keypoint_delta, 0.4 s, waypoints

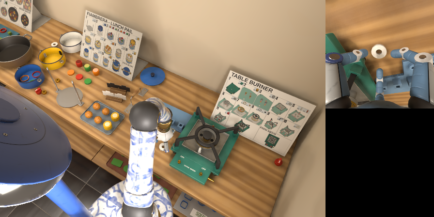R 11 1178 627, 0 100 0, -24 0 97, 57, tips 0 -38 140, 31 18 137, -31 18 137. Base. Camera 2079, 1 81 58, 100 -1 0

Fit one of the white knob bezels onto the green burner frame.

R501519500497500512502500489t500506497i492496495m508496495 B500500500
